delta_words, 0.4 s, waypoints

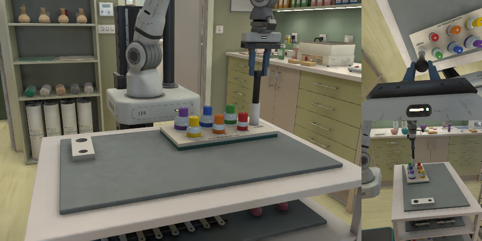R 244 145 1020, -1 100 0, -99 -1 -14, 31. Base. Camera 351, 0 29 96, 100 -1 0

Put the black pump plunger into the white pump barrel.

R down 28 cw 1 tipright 1 close 8 B500500500
